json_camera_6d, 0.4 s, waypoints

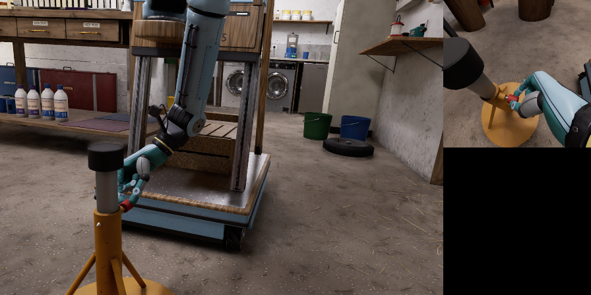R -210 116 666, -5 90 -44, -95 8 29, 3, tips 15 35 123, 15 61 125, 6 45 62, -10 43 56, -22 42 51. Camera 578, 7 -97 -24
{"arm": {"position": [-0.210, 0.116, 0.666], "rotation": [-0.292, -0.433, -0.853, -0.955, 0.082, 0.285], "gripper": 0.003, "thumb": [0.015, 0.035, 0.123], "index": [0.015, 0.061, 0.125], "middle": [0.006, 0.045, 0.062], "ring": [-0.010, 0.043, 0.056], "little": [-0.022, 0.042, 0.051]}}

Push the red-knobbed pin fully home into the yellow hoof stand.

{"arm": {"position": [-0.211, 0.122, 0.659], "rotation": [-0.290, -0.438, -0.851, -0.956, 0.084, 0.282], "gripper": 0.000, "thumb": [0.018, 0.060, 0.112], "index": [0.020, 0.036, 0.113], "middle": [0.006, 0.045, 0.062], "ring": [-0.010, 0.044, 0.056], "little": [-0.021, 0.041, 0.051]}}
